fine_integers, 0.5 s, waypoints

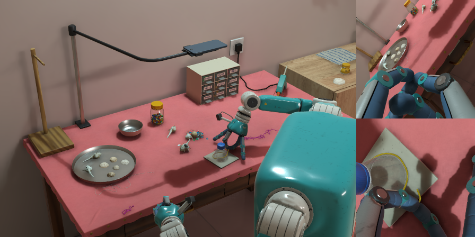R 394 -372 16, 23 43 -87, -43 -76 -49, 0, tips 0 -4 111, 87 0 116, 0 5 111, -87 0 116. L 417 148 120, 54 -81 -24, -83 -56 1, 0, tips 0 6 123, 12 0 124, 0 -6 122, 17 0 79. Camera -106 1186 1106, 36 -78 -50, -91 -42 0
39439,-37208,1597,-25536,6743,-1538,0,0,-442,11100,8710,0,11609,0,516,11091,-8699,0,11616,41716,14822,11964,18556,-9811,14454,0,0,576,12267,1194,0,12368,0,-623,12236,1721,0,7889

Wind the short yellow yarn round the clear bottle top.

40753,-36973,1465,-25754,2748,-605,0,0,-143,10883,8695,0,11636,0,5,10776,-8682,0,11657,41711,14827,11962,18556,-9810,14451,0,0,602,12258,1208,0,12329,0,-573,12189,1721,0,7955
